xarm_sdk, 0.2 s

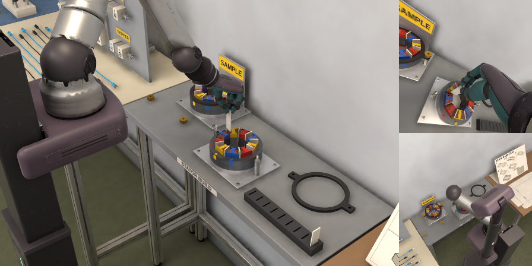R 497 -9 1009, 7 -2 -100, 98 -19 7, 0, tips 15 40 124, 24 54 126, 6 54 125, -10 43 56, -22 42 51. Base. Camera -268 -969 1806, 46 67 -58, 81 -58 -2
arm.set_servo_cartesian([497.3, -9.1, 1009.3, 175.9, 0.3, 78.9])
arm.set_gripper_position(0)
arm.move_thumb(14.7, 40.4, 124.2)
arm.move_index(24.1, 53.6, 125.6)
arm.move_middle(5.8, 54.3, 124.7)
arm.move_ring(-10.2, 42.9, 56.2)
arm.move_little(-21.9, 41.7, 51.1)
base.move(0.0, 0.0, 0.0)

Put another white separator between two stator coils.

arm.set_servo_cartesian([499.1, -3.3, 1003.1, 176.2, -0.1, 80.2])
arm.move_thumb(15.9, 51.5, 120.2)
arm.move_index(22.6, 47.9, 123.6)
arm.move_middle(5.8, 49.7, 122.8)
arm.move_ring(-10.3, 43.1, 56.1)
arm.move_little(-21.3, 41.3, 51.2)
